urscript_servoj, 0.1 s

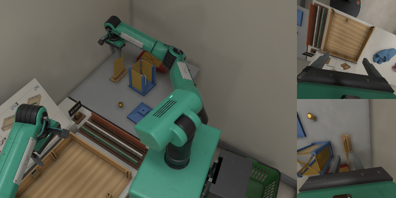R joints 64 60 -46 65 -111 104 -81, 634 -622 192, 0 0 -100, 98 -19 0, 40. L joints 119 34 -92 107 -63 97 -105, 489 108 414, 0 0 -100, 0 100 0, 110. Torso joints 645. Base. Camera -16 390 1316, 24 -56 -79, -91 -41 1
servoj([1.1185, 1.0404, -0.7953, 1.1346, -1.9442, 1.8066, -1.4200]) # right
rq_move(163) # right
servoj([2.0803, 0.5967, -1.5996, 1.8744, -1.0920, 1.6874, -1.8409]) # left
rq_move(0) # left
set_torso([0.645])
set_base([0.000, 0.000, 0.0000])

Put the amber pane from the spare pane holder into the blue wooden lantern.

servoj([1.1162, 1.0372, -0.7987, 1.1212, -1.9458, 1.7979, -1.4377]) # right
set_base([0.000, 0.000, 0.0001])
